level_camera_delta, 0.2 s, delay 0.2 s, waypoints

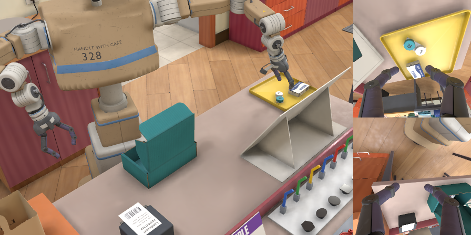R -440 930 1097, 34 94 -4, 70 -23 68, 54, tips 0 -36 146, 0 35 147. L 411 955 1501, 33 93 17, -44 -1 90, 58, tips 0 38 146, 0 -37 146. Base. Camera 1846, -3 60 80, 100 5 0

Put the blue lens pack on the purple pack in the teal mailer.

R499500500499501500499t500500500i500500501 L570522546501466499501t500500500i500499500 B500500500
